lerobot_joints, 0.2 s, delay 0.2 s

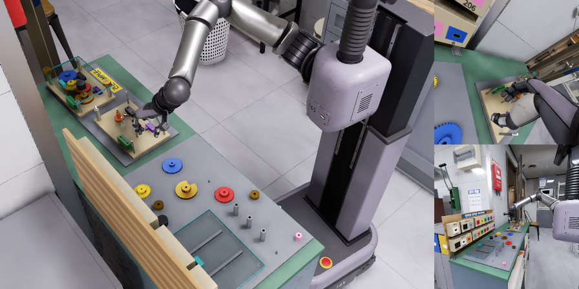R joints 130 42 40 102 -103 -74 108, 543 -241 111, 0 -1 -100, 61 -79 1, 35, tips 13 16 104, 20 63 105, 6 63 105, -8 34 55. Torso joints 656. Base. Camera 845 648 1054, -35 -58 -74, -85 52 0
{"j1.pos": 130.4, "j2.pos": 41.7, "j3.pos": 39.5, "j4.pos": 102.5, "j5.pos": -103.0, "j6.pos": -73.5, "j7.pos": 108.1, "grip.pos": 43, "thumb_x.pos": 12.6, "thumb_y.pos": 15.6, "thumb_z.pos": 104.5, "index_x.pos": 19.9, "index_y.pos": 62.9, "index_z.pos": 105.5, "middle_x.pos": 5.7, "middle_y.pos": 62.7, "middle_z.pos": 105.3, "ring_x.pos": -8.2, "ring_y.pos": 33.7, "ring_z.pos": 55.4, "t1.pos": 656.2, "forward.pos": 0.0, "left.pos": 0.0, "turn_left.pos": 0.0}

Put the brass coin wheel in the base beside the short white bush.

{"j1.pos": 122.7, "j2.pos": 21.9, "j3.pos": 49.2, "j4.pos": 93.8, "j5.pos": -87.4, "j6.pos": -88.9, "j7.pos": 133.3, "grip.pos": 43, "thumb_x.pos": 13.0, "thumb_y.pos": 16.0, "thumb_z.pos": 104.5, "index_x.pos": 19.8, "index_y.pos": 62.7, "index_z.pos": 105.4, "middle_x.pos": 5.7, "middle_y.pos": 62.8, "middle_z.pos": 105.3, "ring_x.pos": -8.3, "ring_y.pos": 33.5, "ring_z.pos": 54.6, "t1.pos": 656.5, "forward.pos": 0.0, "left.pos": -0.1, "turn_left.pos": 0.0}
